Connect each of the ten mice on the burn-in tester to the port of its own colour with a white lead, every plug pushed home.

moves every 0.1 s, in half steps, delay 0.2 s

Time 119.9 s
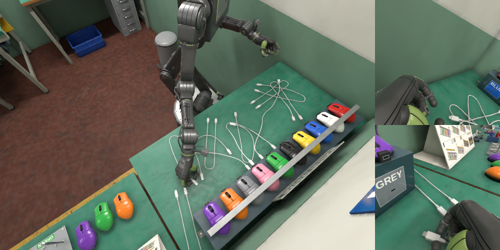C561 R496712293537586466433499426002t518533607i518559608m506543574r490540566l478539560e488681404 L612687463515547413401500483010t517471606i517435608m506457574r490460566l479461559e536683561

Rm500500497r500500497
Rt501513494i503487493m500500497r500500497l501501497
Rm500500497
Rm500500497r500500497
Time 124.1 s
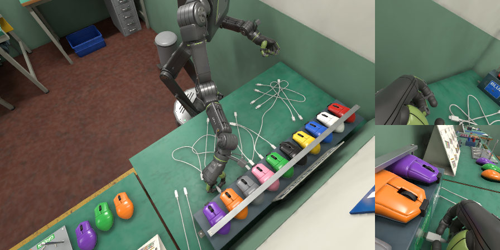C561 R521703283523587456416495446002t518534606i518558608m507545563r490543556l478542551e514673393 L612687463515547413401500483010t517471606i517435608m506457574r490460566l479461559e536683561

R508498497499508499500t505529480
R512498492499514499500i507473478m500500499r500501499
R516498488500514500500l500500499
R518496486500512500500
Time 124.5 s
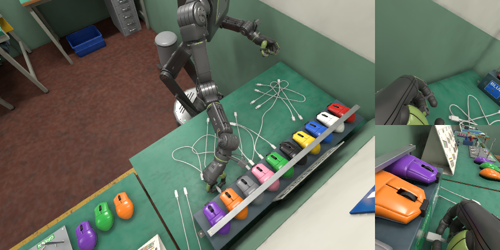C561 R522703283522587455414496450002t517535606i518559608m507545564r490542557l478542552e515673393 L612687463515547413401500483010t517471606i517435608m506457574r490460566l479461559e536683561

R516496485
hold
R507498495
R505498497499498499500
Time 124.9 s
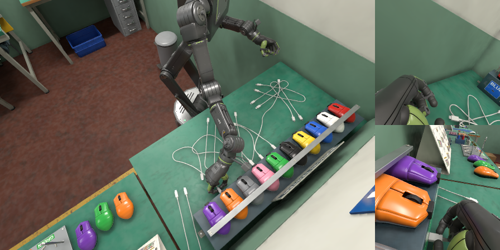C561 R523703282518587454410496456001t515536606i518559609m507545563r490543556l478542551e518670390 L612687463515547413401500483010t517471606i517435608m506457574r490460566l479461559e536683561

R505498497
R505498497500498500500
hold
hold
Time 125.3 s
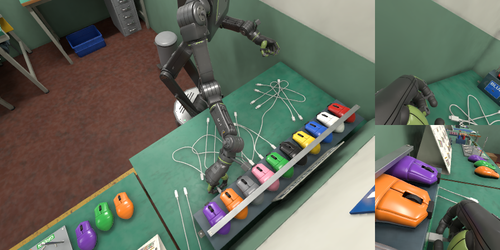C561 R523703282519586454411496456001t515536606i518559609m507545563r490543556l478542551e518671390 L612687463515547413401500483010t517471606i517435608m506457574r490460566l479461559e536683561

R503498500
R499498501t505521486i505477484
R497498503t502508496i502491496
Rt500499500i500501500
Rt499497500i499504500
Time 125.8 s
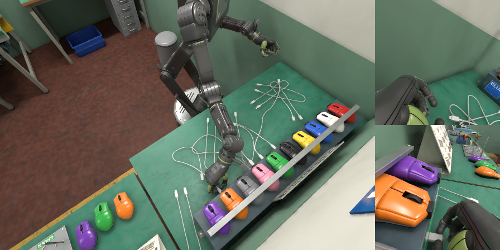C561 R523703282519587454411496455001t515536606i518559609m507545563r490543556l478542551e518671390 L612687463515547413401500483010t517471606i517435608m506457574r490460566l479461559e536683561

Rt499495500i498506500
Rt501491500i499508499m500499505r500498504l501499504
Rt502493501i499505499m500498507r500499503l501499503
Rt502497500i500502499m500499509r500498507l501498506
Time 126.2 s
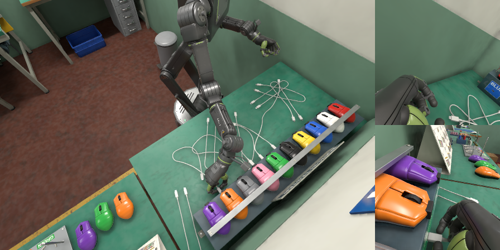C561 R523703282519587454411496455005t515533606i518562609m507545563r490543556l478542551e518671391 L612687463515547413401500483010t517471606i517435608m506457574r490460566l479461559e536683561

R499496504500498500500m500500506r500499504l500500503
R492500512501488496500m500501504r500500504l500500503
R485506519504478493500m500501503r500500502l500500502
R488502516503482494500r500500502
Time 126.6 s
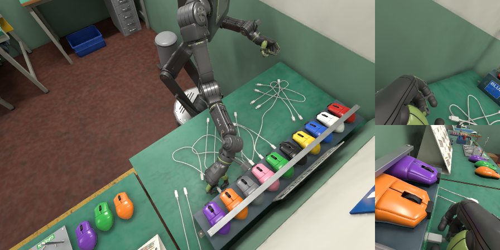C561 R522703282519587454411496455012t517527606i517567608m507543571r490541562l478540556e518671391 L612687463515547413401500483010t517471606i517435608m506457574r490460566l479461559e536683561

hold
Rr500500502l500500501
Rr500499501
Rr500499501l501500501
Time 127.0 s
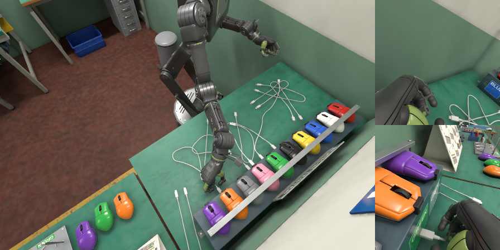C561 R521704285528586458417500445012t517528606i517567608m507544574r490541564l478540558e514674394 L612687463515547413401500483010t517471606i517435608m506457574r490460566l479461559e536683561

Rr500499501
R497492503t500501500i500498499l501499501
R496484507t501504499i501495498m500500498r500500498l500500499
R491476516t501502500i501497499m499500500r499500500l500499500
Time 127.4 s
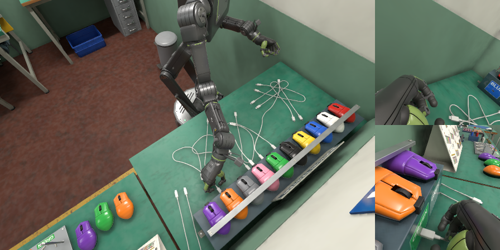C561 R521704285527586458417500445012t517528606i517567608m507544574r490540566l479540559e514674394 L612688463515547413401500483010t517471606i517435608m506457574r490460566l479461559e536683561

R482468529t501507498i501493498m500500498r500501498l500500498
R471466544t500501500i500499500m500500501r500500501l500500501
R468468557t500498501i499502501
R481474569i499504502
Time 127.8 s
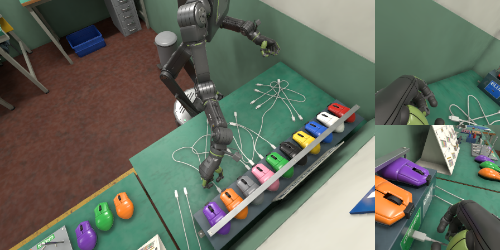C561 R518698289527586458416500445005t518532605i518561606m506544573r490540565l479539558e513676397 L612688463515547413401500483010t517471606i517435608m506457574r490460566l479461559e536683561

R504478576
R527482578e490520553
R544488577e467518543
R554490575e455516532
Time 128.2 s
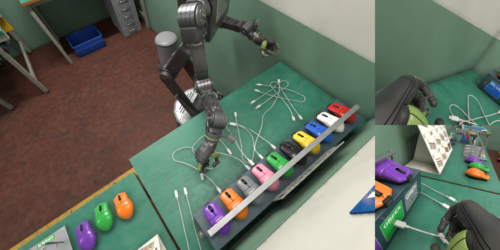C561 R516693304528586458416500445010t518529606i518564608m506544574r490540566l479539560e512682408 L612687463515547413401500483010t517471606i517435608m506457574r490460566l479461559e536683561

R557492575e452510521
R550492567e458506511
R541494553e470502503
R527496532e482500500
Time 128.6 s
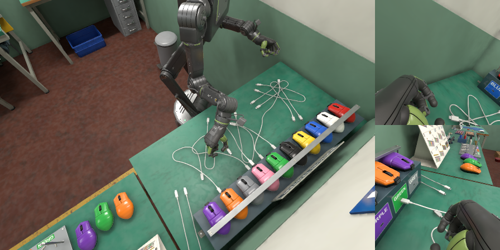C561 R527691321527586458416499445010t518529606i518564608m506544574r490540566l479539560e503685416 L612687463515547413401500483010t517471606i517435608m506457574r490460566l479461559e536683561

R512498514
hold
hold
hold
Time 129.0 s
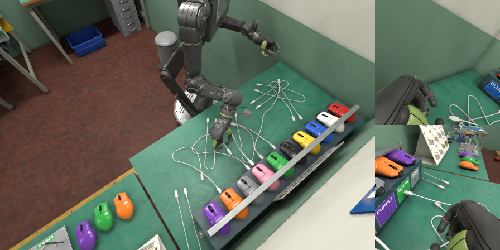C561 R531691326527586458416500445010t518529606i518564608m506544574r490540566l479539560e499685416 L612687463515547413401500483010t517471606i517435608m506457574r490460566l479461559e536683561

B496498500
B486493501
B472486502
B460480503
B453477503
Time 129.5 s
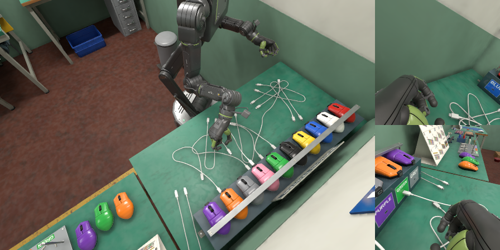C561 R529691326527587458417499445010t518529606i518564608m506544574r490540566l479539560e496685416 L609688463515547413402499483010t517471606i517435608m506457574r490460566l479461559e533683561

B453477503
B459479502
B470485502
B485493501
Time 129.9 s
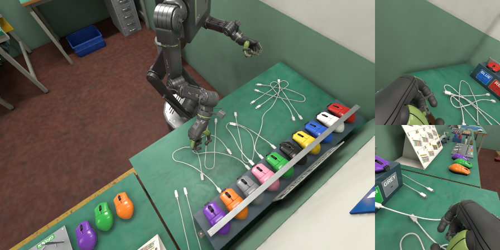C561 R505691326529586458417500444010t518529606i518564608m506544574r490540566l479539560e475685416 L584687464516547413402500482010t517471606i517435608m506457574r490460566l479461559e511682561

hold
hold
hold
hold
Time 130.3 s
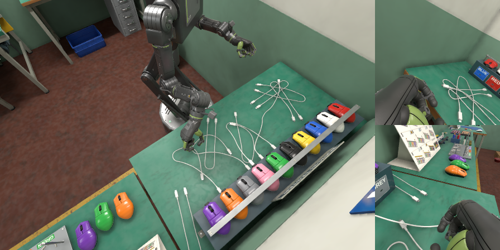C561 R501691326528586458417500444010t518529606i518564608m506544574r490540566l479539560e467685415 L579687464516547413402500481010t517471606i517435608m506457574r490460566l479461559e502683561

hold
hold
hold
hold
